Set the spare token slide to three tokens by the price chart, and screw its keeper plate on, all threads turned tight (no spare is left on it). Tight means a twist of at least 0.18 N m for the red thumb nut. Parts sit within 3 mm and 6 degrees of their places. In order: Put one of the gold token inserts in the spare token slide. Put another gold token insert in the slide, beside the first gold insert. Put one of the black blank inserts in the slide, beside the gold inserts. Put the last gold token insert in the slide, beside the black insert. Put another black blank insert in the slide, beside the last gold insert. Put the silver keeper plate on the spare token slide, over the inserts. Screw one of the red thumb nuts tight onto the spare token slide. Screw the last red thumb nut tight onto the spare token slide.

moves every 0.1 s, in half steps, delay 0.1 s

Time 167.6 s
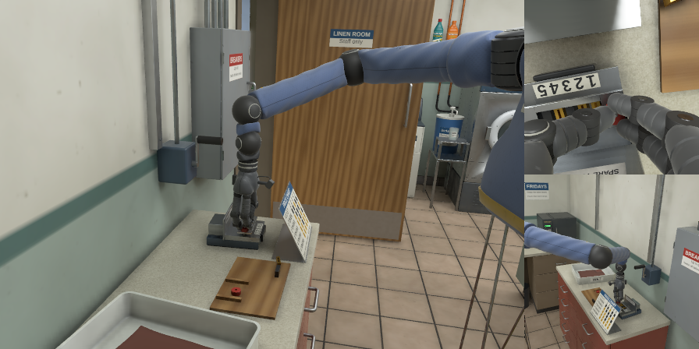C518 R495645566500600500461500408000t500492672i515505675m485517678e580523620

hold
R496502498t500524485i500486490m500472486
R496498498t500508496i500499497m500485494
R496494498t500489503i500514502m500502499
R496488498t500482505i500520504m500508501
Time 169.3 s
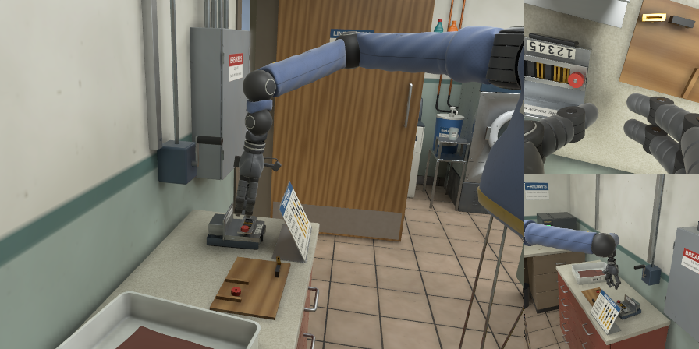C518 R493624549487599505499505400028t500474677i515525678m485525678e577509618

R501494435512446511500
R501496435513444509500e476498485
R498498435514442503500
R500500436513444499500
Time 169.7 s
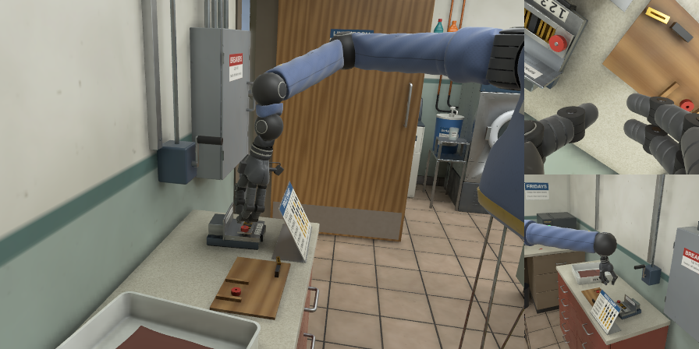C518 R492623536476597506537515408028t500474677i515525678m485525678e571509615

R497500436512444497500
R498504437512444497500
R498506437510444494500
R498510435509446487500e450496459
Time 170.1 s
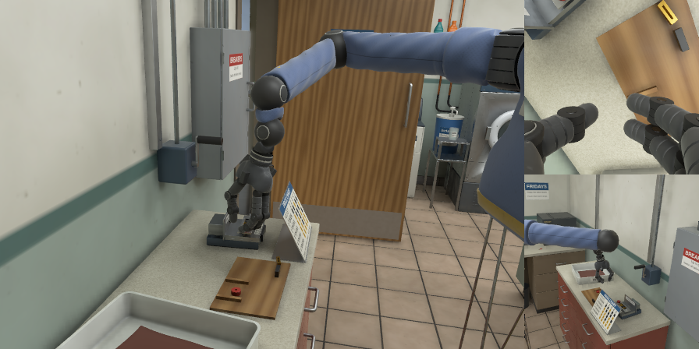C518 R491624521474597504575523437028t500474677i515525678m485525678e562509608

R497516433508446483500
R495522432506446480500
R496538434505448478500
R496550441502454477500
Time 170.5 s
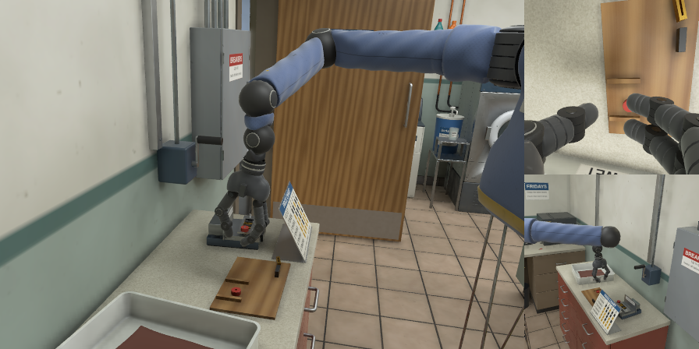C518 R491628508485599501595515473028t500474677i515525678m485525678e550508597

R497570454501466480500e452532443
R498578471500482486500e462536451
R501570483500492493500e479538471
R503552493
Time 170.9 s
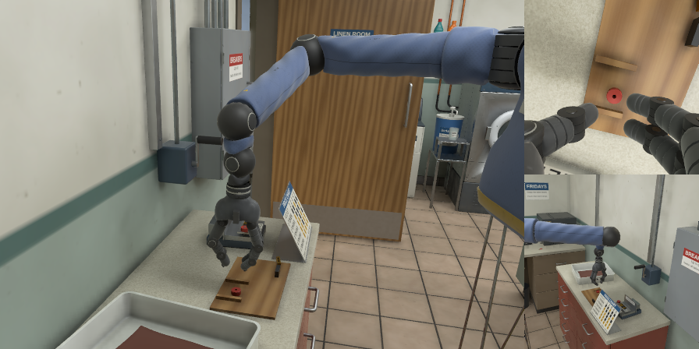C518 R490642498499600500600501498028t500474677i515525678m485525678e539514584

R503526498
hold
R502496496
hold
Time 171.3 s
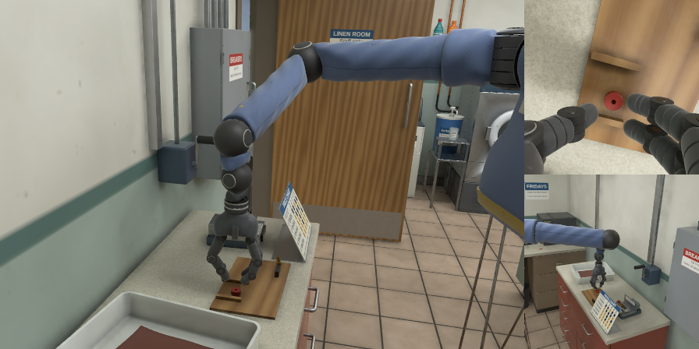C518 R490650497500600500600500499028t500474677i515525678m485525678e538518582

hold
hold
R500508500
R500518500
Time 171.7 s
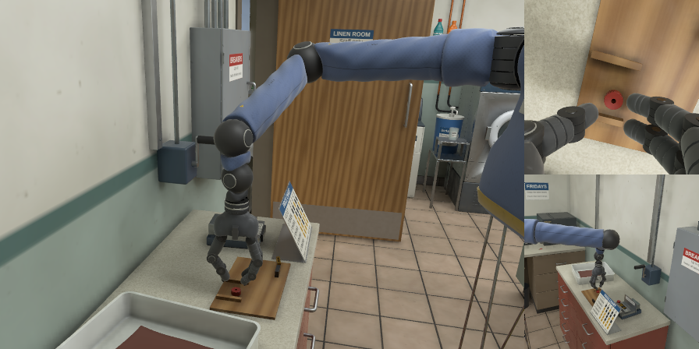C518 R490650497500600500600500499028t500474677i515525678m485525678e538518582

R500526500500502500500
R502528499
R502526499
R501518497
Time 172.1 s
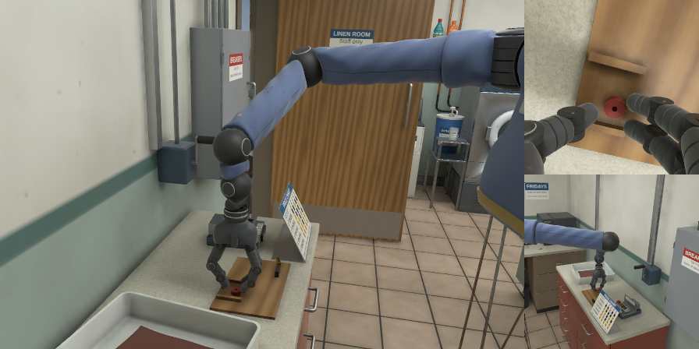C518 R490656497500600500600500498028t500474677i515525678m485525678e538522582

R502514496
R503510498
hold
hold
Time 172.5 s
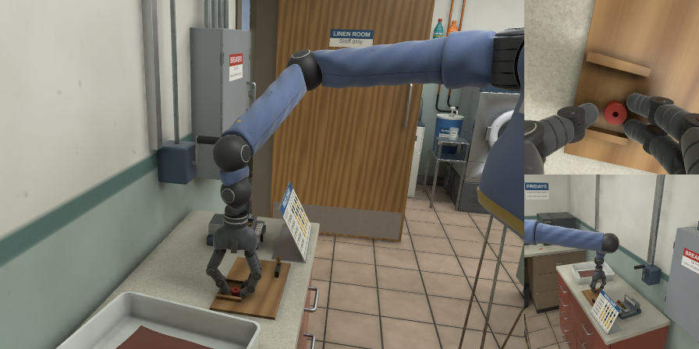C518 R489659497500600500600500498028t500474677i515525678m485525678e537524581

hold
Ri500499500
Rt500505500i500495500m500495500
hold
Rt500506500i500495500m500495500
Rt500506500i500495500m500495500
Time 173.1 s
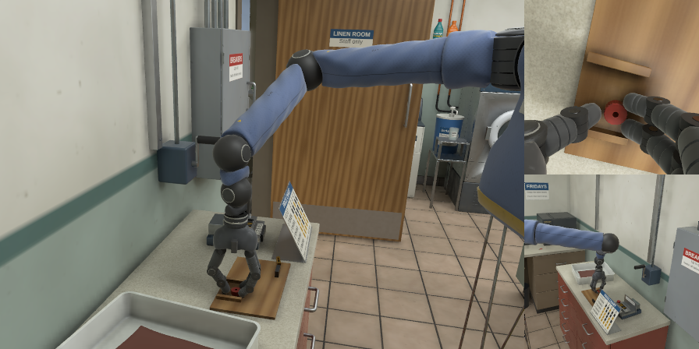C518 R489659497500600500600500498020t500478677i515521678m485521678e537524581

Rt500506500i500495500m500495500
Rt500501500i500499500m500495500
Rt500505498i500497499m500497499
Rt500509496i500494498m500495498
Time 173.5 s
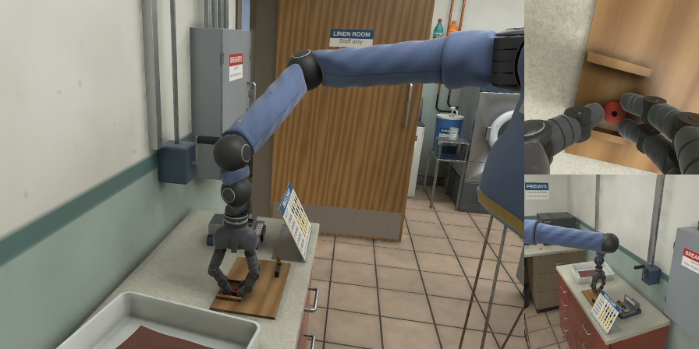C518 R489659497500600500600500498015t500480678i515519678m485518679e538524581

Rt500513494i500491496m500492496
Rt500512495
R501496497t500512496i500491497m500492497
R501490497
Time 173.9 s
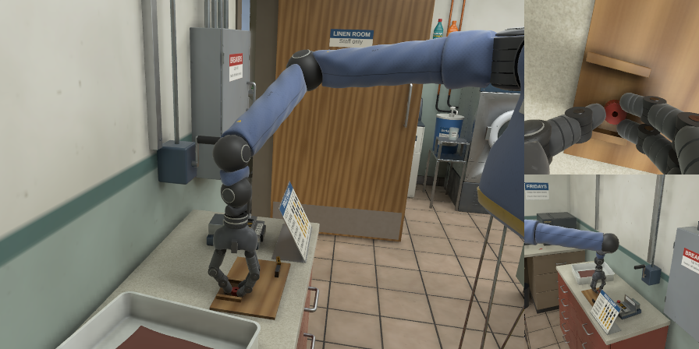C518 R489659498500600500600500498013t500482676i515518678m485517678e537524581

R503478498
R503460498
R504438502499504503500
R504416510500514504500t500508497i500493498m500495498e518458529
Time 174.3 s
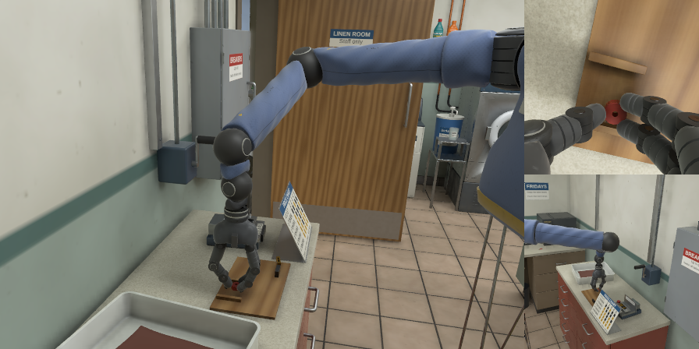C518 R489654497500600500600500498012t500482677i515518678m485517678e538522582

R506406525499526510500e530452543
R507406541499536517500t500509496i500492497m500494498e549458561
R512422559498544523500t500510496i500491497m500492498e567470578
R510432572497546528500t500511495i500490496m500491497
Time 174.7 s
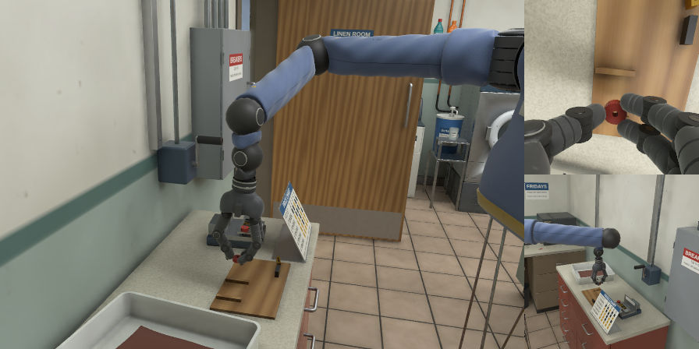C518 R490638503492600500598508482013t500482677i515518678m485517678e545513591

R515458579496548527500
R512466582495550525500
R511474583493550523500
R509480585493550519500e576502560
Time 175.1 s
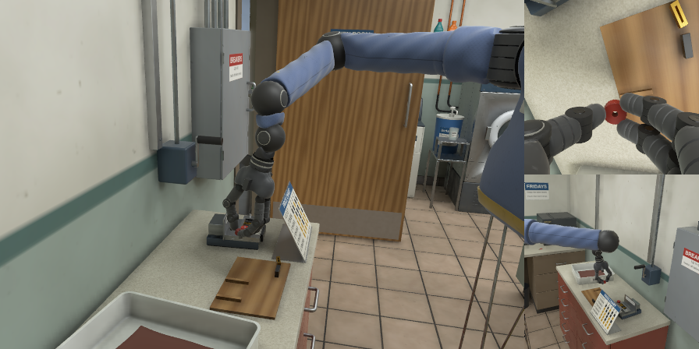C518 R492626521471596503579526445012t500482676i515518678m485517678e561510607

R510484586490552514500e577500553
R509488589488554508500e571500547
R510492591488554503500
R509494592487552501500
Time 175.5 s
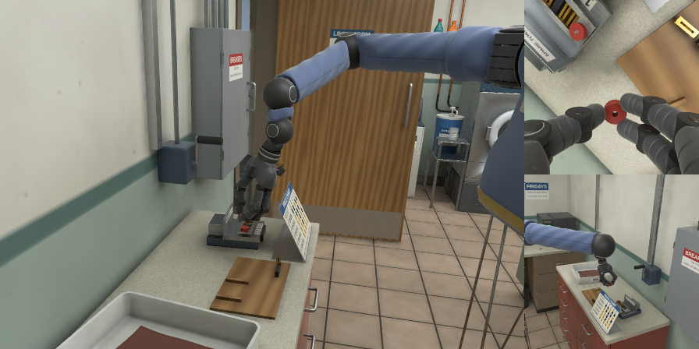C518 R493624538465593508554527420012t500482676i515518678m485517678e577510618

R508496594485552495500
R508498594485550488500
R505498594484548482500e532492517
R505502597485546476500
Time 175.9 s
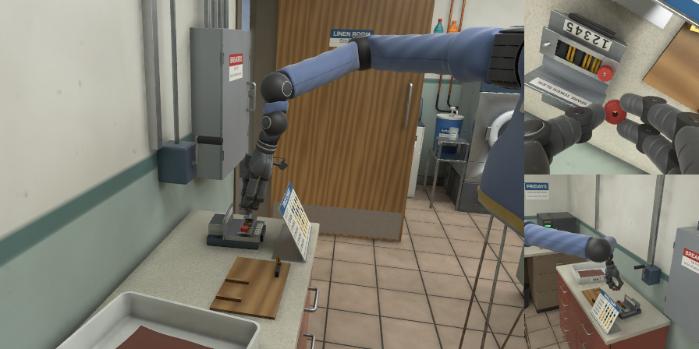C518 R495624561474596510517514402012t500482676i515518678m485517678e589510625

R505508601484542475500
R508518606486536474500
R507534600488526477500
R506552584492512484500e493514497
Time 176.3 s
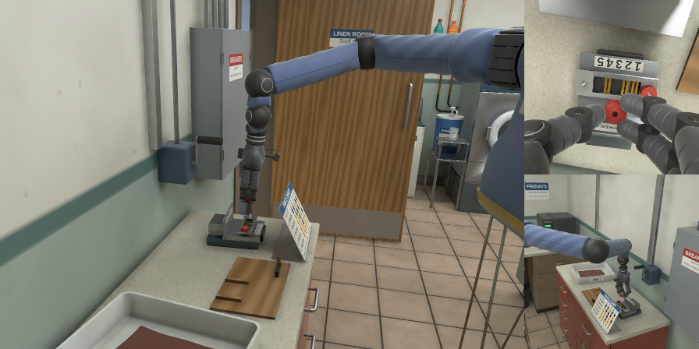C518 R496626580492600504492503400012t500482676i515518678m485517678e594510627

R505558556497502492500e492512495
R503554527
R506538506
R504516500
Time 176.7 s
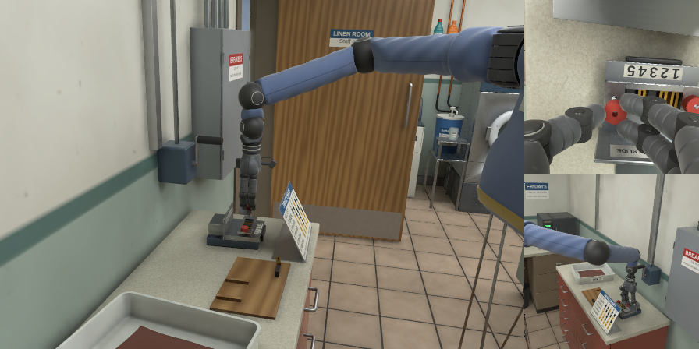C518 R497640594500600500487500401012t500482676i515518678m485517678e592513627

R503500498
hold
hold
R502498496500502500500
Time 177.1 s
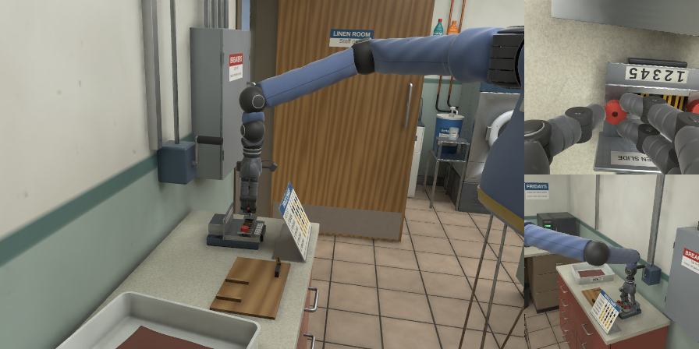C518 R497641594500600500487500401012t500482676i515518678m485517678e593514627

R504502495
R504502495
R502502496
R501502497
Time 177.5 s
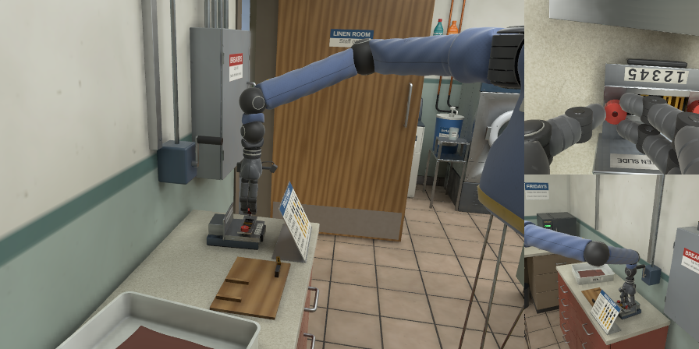C518 R498642593500600500486500401012t500482676i515518678m485517678e592514627

R502502499
R503504498
R503504498
R503502498
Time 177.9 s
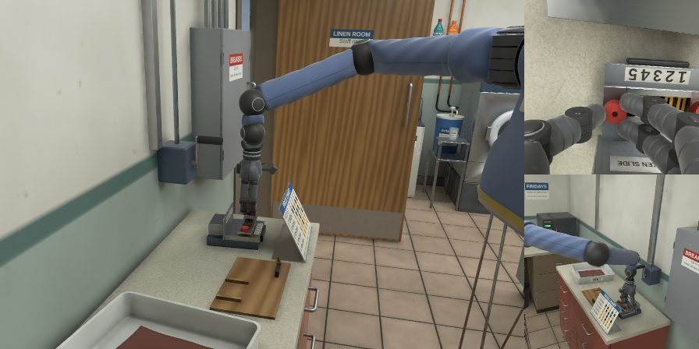C518 R497643593500600500486500401012t500482676i515518678m485517678e592514626

hold
hold
hold
R502500496
R502502496
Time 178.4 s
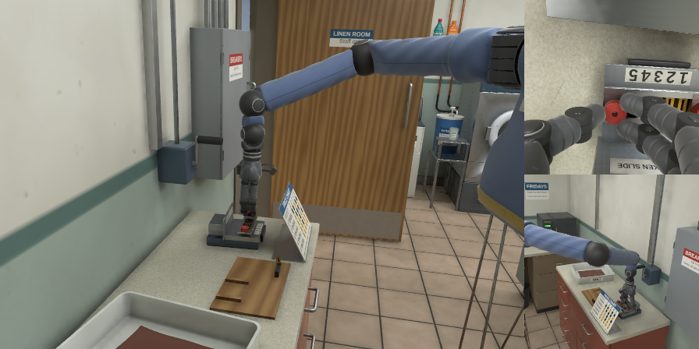C518 R498644593500600500486500401012t500482676i515518678m485517678e592515626

R502504499
R502504499
R502502496500504500500
R502500496500516500500
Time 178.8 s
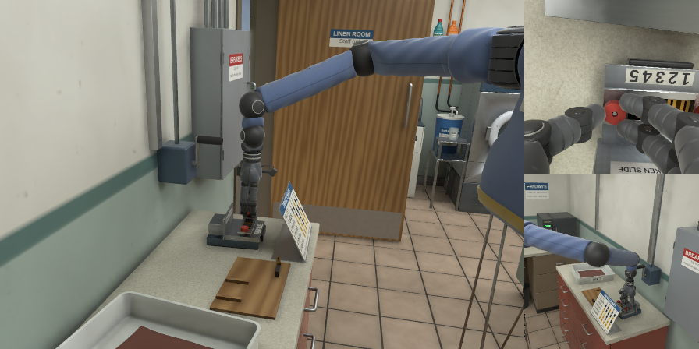C518 R498645594500600500486500401012t500482676i515518677m485517678e592515626

R503500498500548500500
R503500498500580500500
R505500497500596500500e503510501
R504500495498598501500
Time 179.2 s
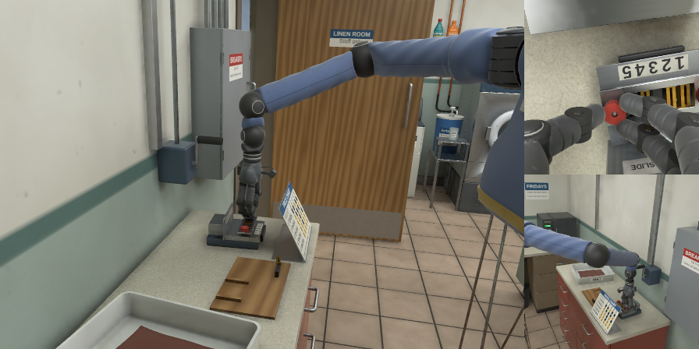C518 R498645593500600500464500407012t500482676i515517677m485516678e592517626

R504498495498598501500
R504498495500600500500e499510498
R501500494500600500500
R501500494498598501500
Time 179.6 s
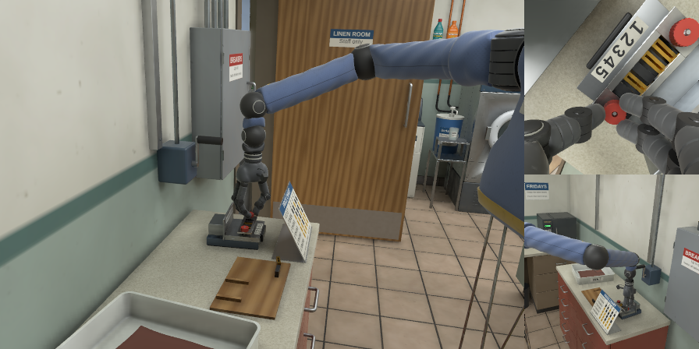C518 R498645593500600500408500461012t500482676i515517677m485516678e593518627

R501498494498598501500e503510501
R501498494498600501500
R501498494500600500500
R500500496500590500500
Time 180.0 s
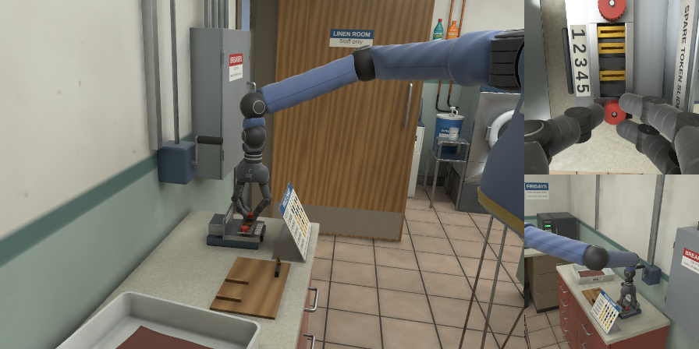C518 R498645592500600500405500531012t500482676i515517677m485516677e593520627

R500500496500574500500e492506495
R501498497498550501500
R501498497498524501500
hold
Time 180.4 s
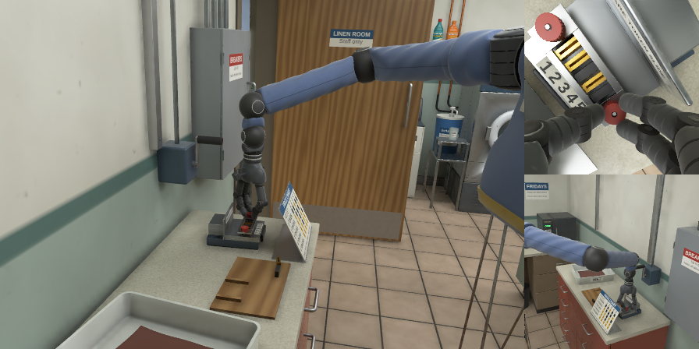C518 R498645592500600500434500575012t500482676i515517677m485516677e593521627

hold
R501498497500506500500t500509497i500494498m500494498
R501496497500510500500t500503499i500498499m500498499
R501494497500498500500t500499500i500501500m500501500
